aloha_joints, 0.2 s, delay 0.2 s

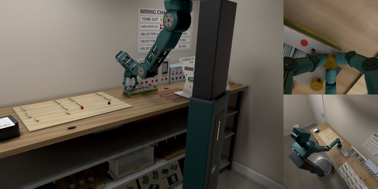R joints 14 32 75 -41 -105 -98, 514 -184 57, 0 0 -100, 32 95 0, 18, tips 0 -17 150, 15 9 151, -14 8 151. Torso joints 743. Base. Camera -476 1026 503, 57 -77 -29, -80 -60 2
[0.253, 0.553, 1.317, -0.724, -1.841, -1.711, 0.12, 0.000, -0.017, 0.150, 0.015, 0.009, 0.151, -0.014, 0.008, 0.151, 0.743, 0.000, 0.000, 0.000]

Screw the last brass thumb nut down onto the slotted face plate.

[0.254, 0.486, 1.439, -0.681, -1.696, -1.972, 0.14, 0.000, -0.019, 0.150, 0.016, 0.010, 0.151, -0.016, 0.009, 0.151, 0.743, 0.000, 0.000, 0.000]
